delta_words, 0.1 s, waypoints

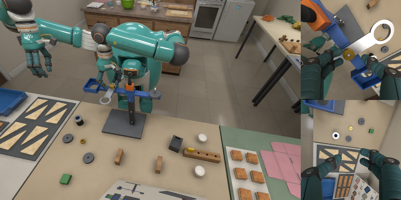R -409 377 499, 2 98 -21, 8 -21 -97, 38, tips 0 -28 145, 12 27 147, -12 27 147. L -170 473 545, -1 100 0, -74 -1 -67, 39, tips 0 31 146, 12 -25 147, -12 -24 146. Base. Camera 805, 3 73 68, 100 -4 0

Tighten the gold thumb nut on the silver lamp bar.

R left 1 away 1 ccw 1 tipleft 1 open 1t500500501i500500500m500500500 L away 2 ccw 1 close 2t500496500i500500501m500500500 B500500500
